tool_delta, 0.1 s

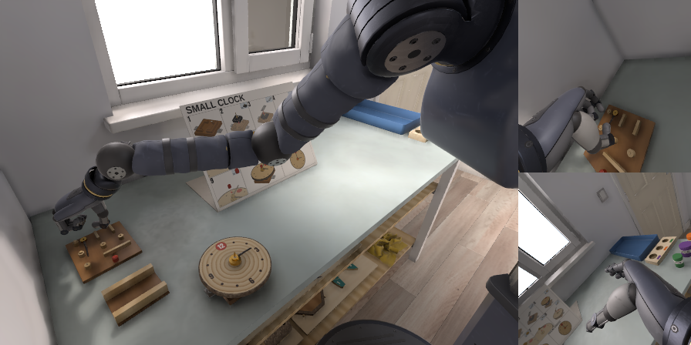R 555 236 799, -93 30 23, 25 3 97, 96, tips 15 -12 123, 21 106 124, 4 106 125, -13 107 122, -28 104 102. L -392 444 477, -9 100 3, 99 9 9, 13, tips 17 -28 106, 17 -67 107, 6 -43 74, -10 -40 66, -22 -39 59. Base. Camera 497, 0 52 85, 100 0 0

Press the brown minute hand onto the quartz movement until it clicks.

R500500500 L507477511492498520499t500500500i500500500m500500500r500500500l501500499
